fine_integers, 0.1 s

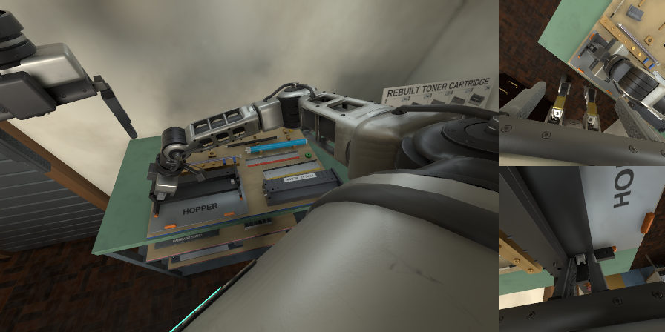R 466 10 53, 21 45 -87, -91 42 0, 20. L 402 38 317, 0 0 -100, 0 -100 0, 110. Base. Head -38 51. Camera 100 -46 499, 50 -38 -78, -61 -79 0
46614,1043,5276,-14361,22558,3818,1952,40170,3778,31725,31414,3,0,11000,0,0,0,-6561,8937

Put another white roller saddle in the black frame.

46635,1023,5293,-14362,22563,3806,2618,40172,3775,31723,31414,2,-1,11000,-1,-6,1,-6553,8936
